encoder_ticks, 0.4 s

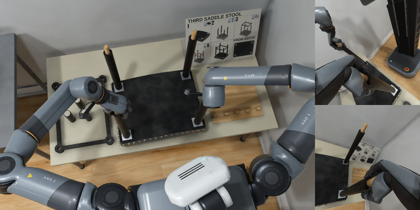R joints 104 74 -110 127 -113 72 -68, 442 -184 463, -10 5 -99, 82 -56 -11, 30, tips 15 24 123, 26 71 125, 6 71 125, -14 65 121. L joints 66 82 -81 105 -56 62 95, 440 186 462, 4 9 -99, 29 95 10, 30, tips 17 -23 124, 25 -69 125, 6 -70 125, -14 -63 121. Torso joints 686. Base. Camera 55 98 1550, 34 -6 -94, -19 -98 0
3234,2895,792,3490,759,2873,1277,30,15,24,123,26,71,125,6,71,125,-14,65,121,2798,2986,1124,3242,1414,2753,3129,30,17,-23,124,25,-69,125,6,-70,125,-14,-63,121,686,0,0,2048

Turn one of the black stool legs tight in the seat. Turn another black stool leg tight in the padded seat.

3183,2751,840,3319,978,3089,1738,15,18,44,117,25,55,120,6,64,122,-15,65,121,2854,2826,1121,3117,1340,3059,2698,16,19,-46,117,25,-53,121,6,-63,123,-14,-63,121,687,0,0,2048
